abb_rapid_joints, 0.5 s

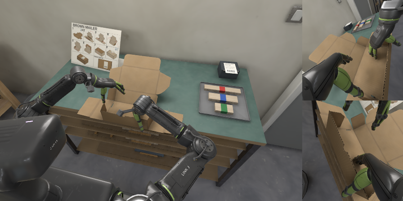R joints 76 34 -72 105 66 -81 34, 479 -74 828, -15 -11 -98, 82 54 -19, 96, tips 15 -12 123, 21 106 124, 4 104 125, -13 107 121, -28 104 102. L joints 75 35 -55 91 78 -73 6, 553 84 916, 1 -13 -99, -69 71 -10, 96, tips 15 12 123, 22 -105 124, 4 -106 125, -13 -107 122, -28 -104 102. Torso joints 278. Base. Camera -10 -272 1564, 66 17 -73, 23 -97 -2
T_ROB_R: MoveAbsJ [76.1,34.0,-71.6,105.1,66.3,-81.4,33.9], vmax, fine, tool0;
T_ROB_R: g_MoveTo 96.0;
T_ROB_R: Set_thumb [14.7,-11.8,123.1];
T_ROB_R: Set_index [21.2,106.0,124.0];
T_ROB_R: Set_middle [4.1,104.1,125.0];
T_ROB_R: Set_ring [-12.5,106.8,121.4];
T_ROB_R: Set_little [-28.0,104.5,102.2];
T_ROB_L: MoveAbsJ [74.7,34.5,-55.2,91.5,77.7,-72.7,5.5], vmax, fine, tool0;
T_ROB_L: g_MoveTo 96.0;
T_ROB_L: Set_thumb [14.5,11.8,122.5];
T_ROB_L: Set_index [21.5,-105.5,124.3];
T_ROB_L: Set_middle [4.1,-106.0,125.3];
T_ROB_L: Set_ring [-12.9,-107.0,121.9];
T_ROB_L: Set_little [-28.2,-104.5,102.0];
Set_torso [277.7];
Set_base [0.0,0.0,0.0];

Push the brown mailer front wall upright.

T_ROB_R: MoveAbsJ [75.6,33.5,-72.2,103.6,67.2,-81.7,33.1], vmax, fine, tool0;
T_ROB_R: Set_thumb [14.2,-9.8,123.8];
T_ROB_R: Set_index [21.2,105.4,123.8];
T_ROB_R: Set_middle [4.2,112.0,125.6];
T_ROB_R: Set_ring [-12.7,106.4,121.9];
T_ROB_R: Set_little [-27.7,104.7,101.7];
T_ROB_L: MoveAbsJ [69.3,33.2,-46.8,73.0,98.0,-72.8,-30.6], vmax, fine, tool0;
T_ROB_L: Set_thumb [15.2,12.1,123.4];
T_ROB_L: Set_index [21.9,-105.8,124.3];
T_ROB_L: Set_middle [4.2,-106.2,125.3];
T_ROB_L: Set_ring [-12.9,-106.9,121.9];
T_ROB_L: Set_little [-28.1,-104.9,102.6];
Set_base [0.1,0.0,0.0];
